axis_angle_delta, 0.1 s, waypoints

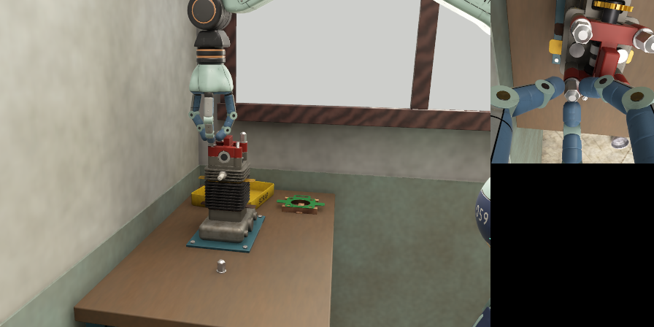R 616 -148 234, -1 0 -100, -85 53 0, 17, tips 0 -17 147, 13 8 146, -14 8 146. Base. Camera 520 792 411, 2 -97 -25, -100 -3 1

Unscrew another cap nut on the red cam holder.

position: 0.0 0.0 0.3; rotation: 0.00 0.00 -1.00 8.3; gripper: 1.9; thumb: 0.0 0.1 0.0; index: 0.3 0.2 0.1; middle: 0.0 0.0 0.0
base: 0.0 0.0 0.0
